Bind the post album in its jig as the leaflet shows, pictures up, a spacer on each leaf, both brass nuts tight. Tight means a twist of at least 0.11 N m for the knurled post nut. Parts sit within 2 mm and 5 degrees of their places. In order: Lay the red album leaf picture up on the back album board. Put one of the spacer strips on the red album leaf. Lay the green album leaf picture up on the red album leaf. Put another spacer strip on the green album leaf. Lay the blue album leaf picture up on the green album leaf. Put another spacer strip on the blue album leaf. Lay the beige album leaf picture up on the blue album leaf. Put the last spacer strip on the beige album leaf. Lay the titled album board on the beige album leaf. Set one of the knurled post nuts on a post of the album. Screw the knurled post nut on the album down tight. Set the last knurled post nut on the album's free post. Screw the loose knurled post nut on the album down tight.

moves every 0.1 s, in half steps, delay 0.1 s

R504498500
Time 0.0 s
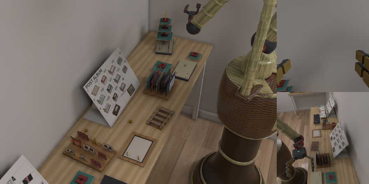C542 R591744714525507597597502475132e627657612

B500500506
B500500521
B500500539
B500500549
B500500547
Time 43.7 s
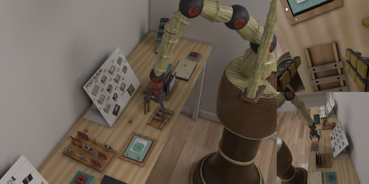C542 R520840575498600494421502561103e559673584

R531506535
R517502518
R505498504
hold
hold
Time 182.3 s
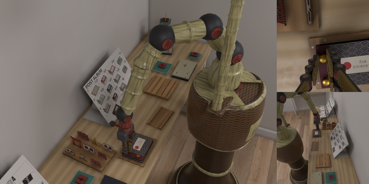C542 R481846516500600500556500583016e525683536

R503496501500614500500
R504496500501612502500
R503496501502612499500
R503496501502614499500
R503496501500614500500
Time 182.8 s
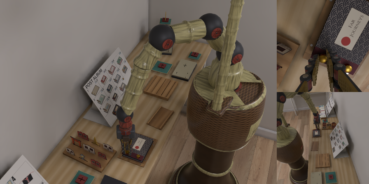C542 R481846516500600500600500496016e525683536

R503496501501614502500
R503496501500614500500
R502496499500614500500
R502496499500612500500
R502496499500612500500
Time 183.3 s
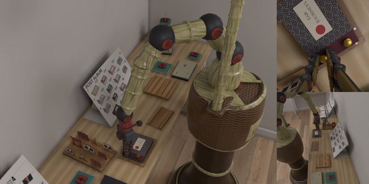C542 R481846516500600500548500412016e525683536

R503496501500614500500
R503496501503614501500
R503496501503614501500
R502496499500614500500
R503496501500614500500
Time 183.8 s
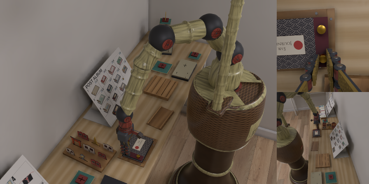C542 R481846516500600500450500414016e525683536

R503496501501612502500
R502496499501612502500
R502496499501614502500
R503496501500614500500
R503496501500614500510
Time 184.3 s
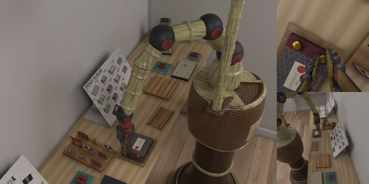C542 R481846516500600500400500498016e525683536

R503496501500612500500
R503496501501606502500
R503496501501568502500
R504498500500526500500
hold
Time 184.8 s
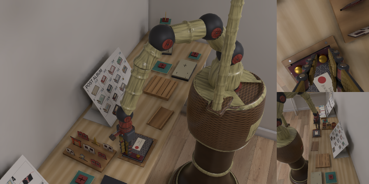C542 R481846516500600500436500577026e525683536

hold
hold
R503496501
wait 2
R503496501500454500500
R503496501500410500500
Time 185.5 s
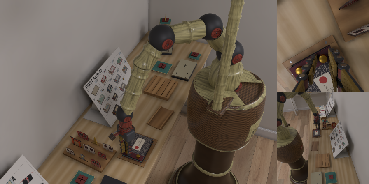C542 R481846516500600500429500570026e525683536

R503496501500388500500
R503496501500386500500
R503496501500386500500
R503496501498388501500
R503496501497388499500
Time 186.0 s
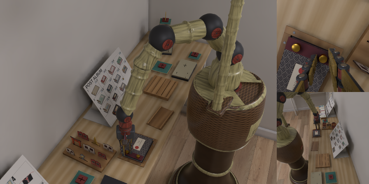C542 R481846516500600500403500477026e525683536

R503496501499386498500
R502496499500386500500
R502498499500386500500
R504498500500388500500
R504496502498388501500
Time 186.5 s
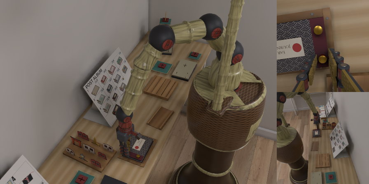C542 R481846516500600500460500408026e525683536

R504496502498386501500
R503496501500386500500
R502496499500386500500
R502496499500388500500
R503496501500388500500
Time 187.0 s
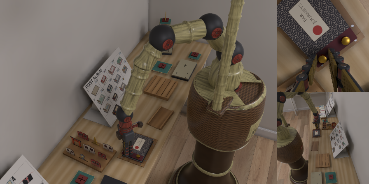C542 R481846516500600500558500418026e525683536

R503496501500386500500
R503496501499386498500
R503496501499386498500
R503498501498386501500
R503498501498386501500
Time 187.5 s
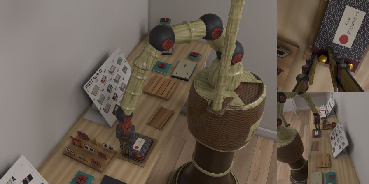C542 R481846516501600500600499507026e525683536

R504496500498388501500
R503496501500388500500
R503496501500386500500
R503496501500386500483
R503496501498388501500
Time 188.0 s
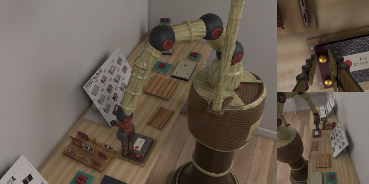C542 R481846516500600500546500589026e525683536

R503496501498394501500
R503496501500432500500
R503496501500474500500
hold
hold
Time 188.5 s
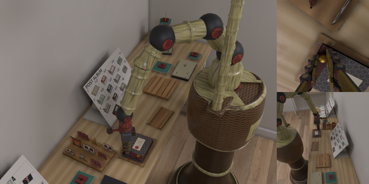C542 R481846516500600500487500599017e525683536

hold
hold
R503496501500546500500
R503496501500590500500
R503496501500612500500
R503496501500612500500
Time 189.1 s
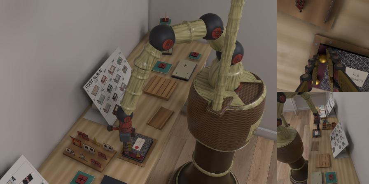C542 R481846516500600500518500598016e525683536

R503496501500612500500
R504496500502612499500
R504496500502614499500
R503496501503614501500
R503496501501614502500
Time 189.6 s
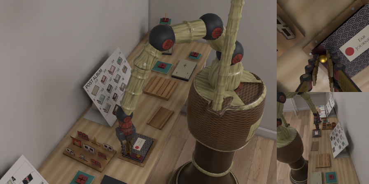C542 R481846516500600500593500536016e525683536

R502496499500612500500
R503496501500612500500
R503496501500614500500
R503496501500614500500
R503496501501614502500
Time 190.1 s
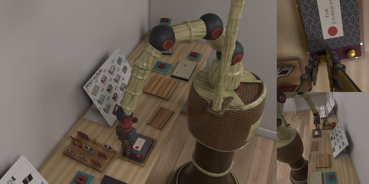C542 R481846516500600500579500439016e525683536

R503496501503614501500
R502496499502612499500
R502496499500612500500
R503496501501614502500
R503496501501614502500
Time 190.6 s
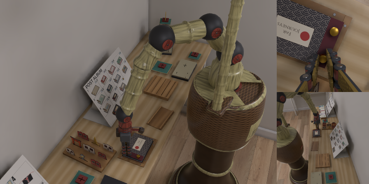C542 R481846516501600500490500401016e525683536

R503496501501612502500
R503496501500612500500
R502496499500614500500
R502496499500614500500
R503496501503612501500
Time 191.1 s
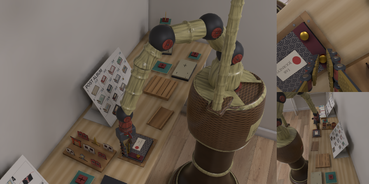C542 R481846516500600500410500457016e525683536

R503496501503612501500
R503496501500614500510
R503496501500614500500
R503496501500606500500
R504496500501568502500
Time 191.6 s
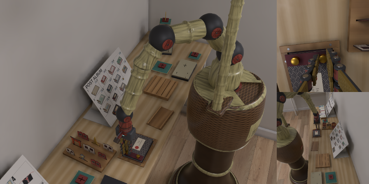C542 R481846516500600500422500563016e525683536

hold
R503496501500504500500
hold
hold
hold
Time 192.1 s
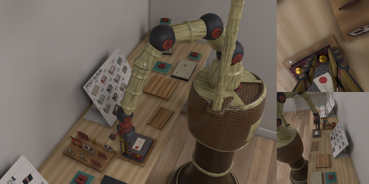C542 R481846516500600500437500577026e525683536

R504498500500454500500
R504498500500408500500
R503496501500388500500
R503496501500388500500
R503496501500388500500
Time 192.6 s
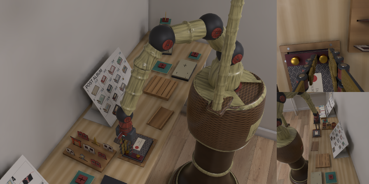C542 R481846516500600500407500536026e525683536

R503496501498386501500
R503496501497386499500
R503496501500388500500
R502496499500388500500
R502496499500386500500
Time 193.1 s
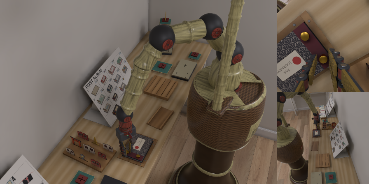C542 R481846516500600500421500439026e525683536

R503496501500386500500
R503496501500386500500
R503496501499388498500
R503496501499388498500
R503498501498388501500
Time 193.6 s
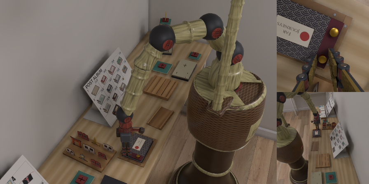C542 R481846516500600500511500401026e525683536

R503498501498386501500
R503496501500386500500
R503496501500386500500
R503496501500388500500
R503496501498388501500
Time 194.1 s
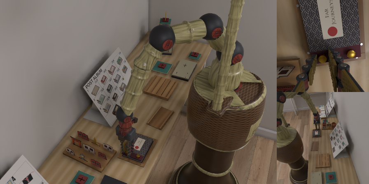C542 R481846516500600500591500458026e525683536

R502496499498386501500
R503496501500386500500
R503496501500386500500
R503496501500388500500
R503496501500388500500
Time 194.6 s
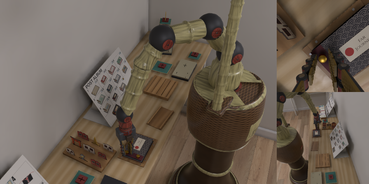C542 R481846516500600500583500555026e525683536

R503496501500388500483
R502496499497386499500
R504498500497394499500
R503496501500432500500
R503496501
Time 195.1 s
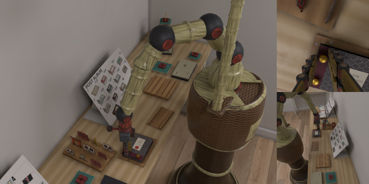C542 R481846516500600500498500600026e525683536

R502496499500496500500
hold
hold
hold
hold
R503496501500546500500
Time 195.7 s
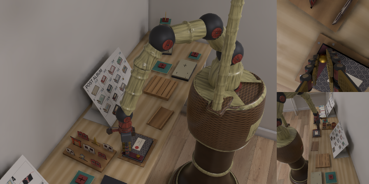C542 R481846516500600500487500599016e525684536

R503498501501592502500
R503498501501612502500
R503496501501612502500
R503498501500612500500
R504498500500614500500
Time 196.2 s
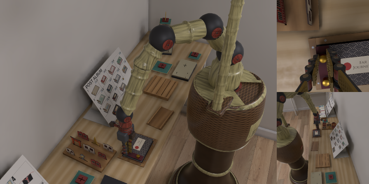C542 R481846516500600500555500583016e525683536

R504498500500614500500
R504498500502612499500
R503498501502612499500
R503496501502614499500
R503496501500614500500
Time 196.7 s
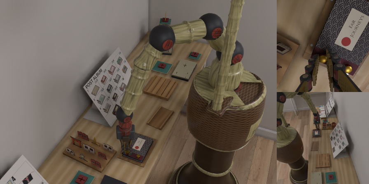C542 R481846516500600500600500496016e525684536

R503498501501614502500
R503498501501614502500
R503498501500614500500
R503498501500612500500
R503496501500612500500
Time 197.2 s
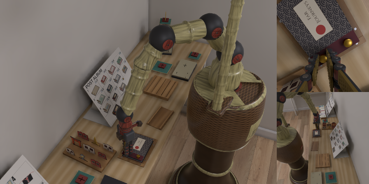C542 R481846516500600500548500412016e525684536

R503496501500614500500
R503498501502614499500
R503498501502614499500
R502496499503612501500
R502496499501612502500
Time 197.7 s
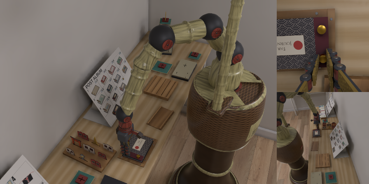C542 R481846516501600500450500413016e525684536

R502496499501614502500
R503496501500614500500
R503496501501614502500
R503496501501614502500
R503496501501614502510
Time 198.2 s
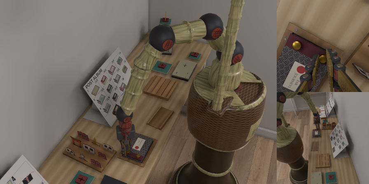C542 R481846516500600500400500497016e525684536

R503496501500612500500
R503496501500606500500
R503496501500568500500
R503496501501526502500
hold
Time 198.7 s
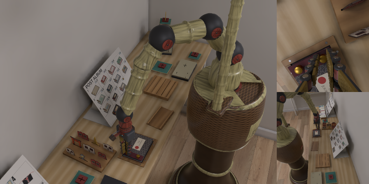C542 R481846516500600500436501576018e525684536

hold
hold
hold
R503498501500454500500
R503498501499408498500
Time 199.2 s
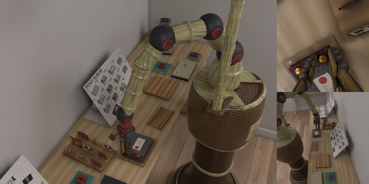C542 R481846516500600500435500576026e525683536

R502496499499388498500
R502496499500388500500
R504496500498386501500
R505496502498386501500
R503496501500386500500
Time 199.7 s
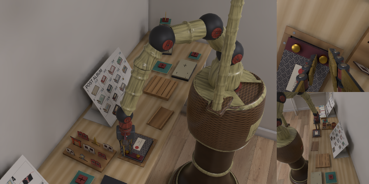C542 R481846516500600500401500486026e525684536

R501496502500386500500
R500496500500388500500
R503496501500388500500
R504496500499386498500
R503496501499386498500
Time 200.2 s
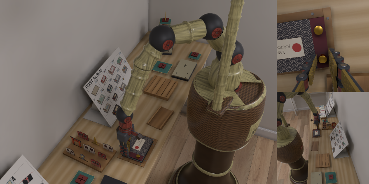C542 R481846516500600500461500408026e525684536

R501496502498386501500
R503498501498386501500
R504496500500386500500
R502496499500386500500
R502496499500388500500
